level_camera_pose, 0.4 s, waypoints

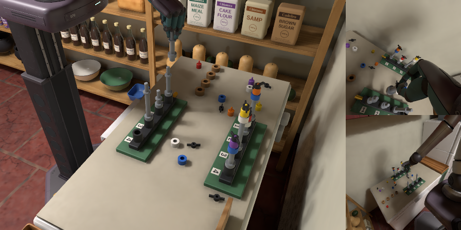R 0 415 841, 2 100 -1, 85 -3 -52, 1, tips 15 34 124, 16 55 126, 6 45 63, -10 42 56, -22 41 51. Base. Camera 739, 0 66 75, 100 0 0
R500604460502600499585497448001t500500500i500500500m500500500r500500500l500500500 B500500500

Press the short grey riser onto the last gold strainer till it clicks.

R477604425503600498583497445000t501511497i501490497
